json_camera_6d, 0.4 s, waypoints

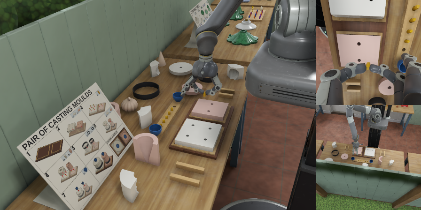R 221 -55 1346, 6 84 54, -91 -17 37, 7, tips 0 -17 158, 30 99 175, 0 13 160, -30 96 176. Base. Camera 1619, -7 -84 -54
{"arm": {"position": [0.221, -0.055, 1.346], "rotation": [-0.407, 0.520, -0.751, -0.911, -0.174, 0.373], "gripper": 0.007, "thumb": [0.000, -0.017, 0.158], "index": [0.030, 0.099, 0.175], "middle": [0.000, 0.013, 0.160], "ring": [-0.030, 0.096, 0.176]}, "base": [0.000, 0.000, 0.000]}

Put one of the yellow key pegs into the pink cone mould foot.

{"arm": {"position": [0.260, -0.026, 1.363], "rotation": [-0.391, 0.520, -0.760, -0.918, -0.161, 0.362], "gripper": 0.000, "thumb": [0.000, -0.013, 0.156], "index": [0.030, 0.095, 0.177], "middle": [0.000, 0.006, 0.156], "ring": [-0.030, 0.095, 0.176]}, "base": [0.000, 0.000, 0.000]}
